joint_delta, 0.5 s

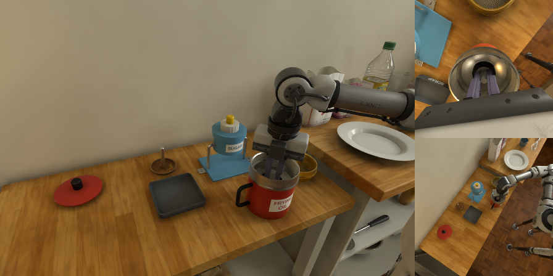R joints 90 98 -76 131 -75 95 -77, 562 -136 96, 0 0 -100, -86 -51 0, 13. Torso joints 600. Camera 299 270 474, 68 -52 -52, -60 -80 3

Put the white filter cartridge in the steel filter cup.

R500495490503491496501521
